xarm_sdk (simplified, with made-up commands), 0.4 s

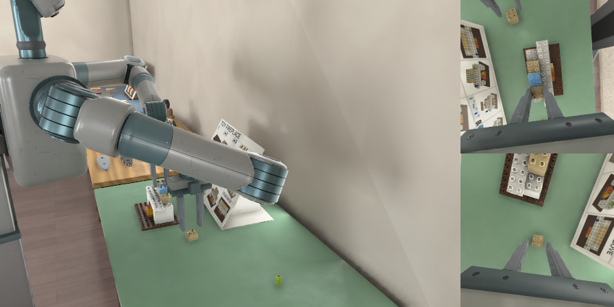R 404 -136 52, 0 0 -100, 99 -11 0, 47. L 416 100 106, 1 0 -100, -97 25 -1, 30. Base. Camera -115 -1091 675, 54 77 -34, 82 -58 0
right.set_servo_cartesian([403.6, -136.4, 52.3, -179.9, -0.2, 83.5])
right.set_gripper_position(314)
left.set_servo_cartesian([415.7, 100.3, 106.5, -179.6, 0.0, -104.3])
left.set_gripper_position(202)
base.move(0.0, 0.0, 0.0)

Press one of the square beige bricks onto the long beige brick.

right.set_servo_cartesian([403.8, -136.4, 52.2, -179.9, -0.2, 83.5])
left.set_servo_cartesian([416.4, 101.4, 99.8, -179.7, -0.1, -104.4])
left.set_gripper_position(136)
